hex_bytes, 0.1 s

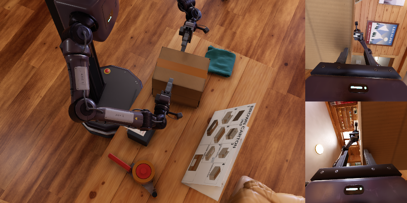R 90 1405 746, 31 0 95, 0 100 0, 49. L 159 1407 955, -30 0 -95, 0 -100 0, 49. Base. Camera 1624, 0 91 42, 100 0 0

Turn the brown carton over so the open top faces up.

8018007E88008008008BF8028007E48008008008C0800800800
